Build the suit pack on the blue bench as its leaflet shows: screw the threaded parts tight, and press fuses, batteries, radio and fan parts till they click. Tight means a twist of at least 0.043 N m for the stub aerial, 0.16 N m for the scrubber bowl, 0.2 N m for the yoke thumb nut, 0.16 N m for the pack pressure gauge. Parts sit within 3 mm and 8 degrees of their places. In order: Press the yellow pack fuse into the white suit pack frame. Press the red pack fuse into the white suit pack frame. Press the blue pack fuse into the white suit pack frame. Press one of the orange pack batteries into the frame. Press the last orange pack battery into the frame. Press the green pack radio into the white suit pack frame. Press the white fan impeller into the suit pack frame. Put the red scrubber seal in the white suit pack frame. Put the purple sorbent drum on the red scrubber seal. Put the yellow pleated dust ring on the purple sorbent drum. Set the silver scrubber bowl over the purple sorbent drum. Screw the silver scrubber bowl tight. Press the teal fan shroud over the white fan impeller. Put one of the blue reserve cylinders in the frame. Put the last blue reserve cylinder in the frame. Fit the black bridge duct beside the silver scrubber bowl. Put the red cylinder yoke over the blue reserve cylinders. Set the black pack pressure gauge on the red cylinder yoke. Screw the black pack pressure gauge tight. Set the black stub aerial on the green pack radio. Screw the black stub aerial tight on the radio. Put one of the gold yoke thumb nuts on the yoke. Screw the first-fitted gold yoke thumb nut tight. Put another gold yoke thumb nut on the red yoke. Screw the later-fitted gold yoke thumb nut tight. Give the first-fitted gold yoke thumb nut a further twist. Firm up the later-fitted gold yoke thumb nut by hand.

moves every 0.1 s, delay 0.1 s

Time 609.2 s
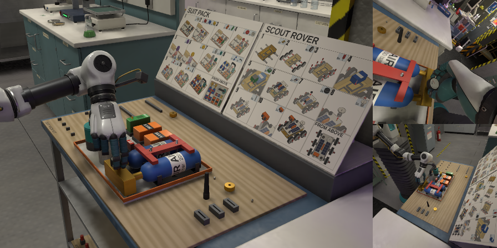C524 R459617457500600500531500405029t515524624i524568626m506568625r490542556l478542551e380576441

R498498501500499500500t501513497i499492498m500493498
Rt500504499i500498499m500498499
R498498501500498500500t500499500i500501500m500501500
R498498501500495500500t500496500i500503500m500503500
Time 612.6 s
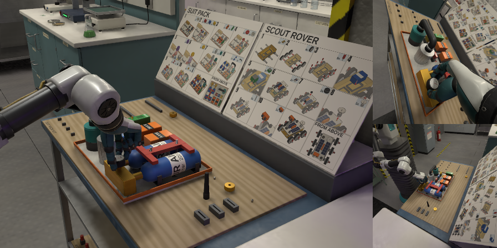C524 R459617457500600500525500597034t515523625i524571626m506572625r490540566l479539560e387578393

R499498501500502499500t501501499i500498499m500495500
R499498501500504499500t501507498i499496499m500498499
R499498500500516500500t502516496i499493498m500496498r500500498l500500498
R499498500500527500500t502523494i498490498m500493497r500500497
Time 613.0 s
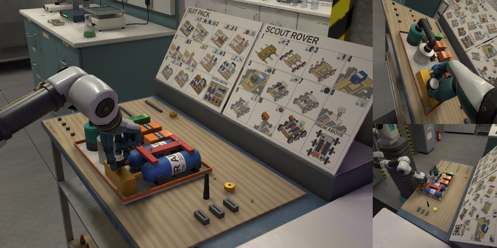C524 R459618457500600500531500595030t514524625i524569626m506569626r490540566l479539560e384579392

R499497501500521499500t503524493i498489497m499491497l501500497
R499497501i498488497r500500497
R500497501500501500500t504522494r500500497l501500498
Rl500500498
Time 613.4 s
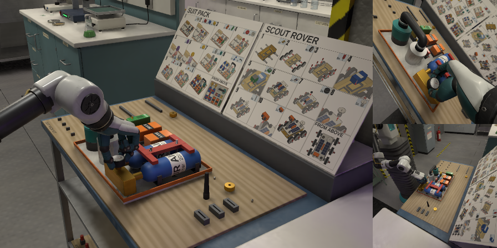C524 R458618457500600500553500585028t514526624i524568626m506569625r490540563l479539557e381582392

Rr500500497l500500498
R499498501500503499500t504526492i498487496m500490496l500500498
R499498501500518500500t504529491i498486496m500489496r500501497l500501498
R499498501500530500500t504529490i498485496l500501498
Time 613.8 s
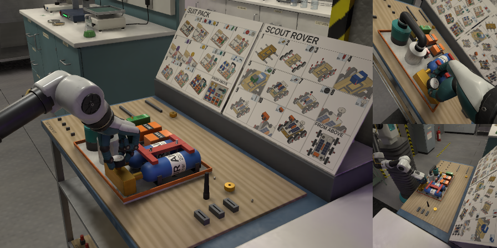C524 R459618457500600500554500584028t514525625i524568626m506568625r490540559l479540554e381582393

R499497501500524500500r500501498l500501498
Rr500501499l500501498
hold
hold
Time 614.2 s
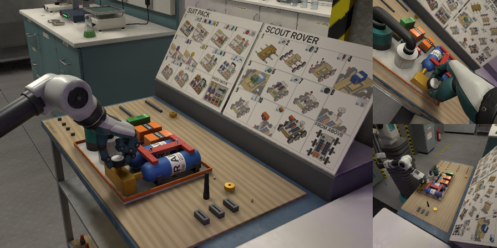C524 R458618457500600500577500564028t513526624i525568626m506569625r490541557l478541551e376586396

R500498501499517499500t505529490r499501499
R500498501499532499500
R499497501500525500500
R499498501500510500500
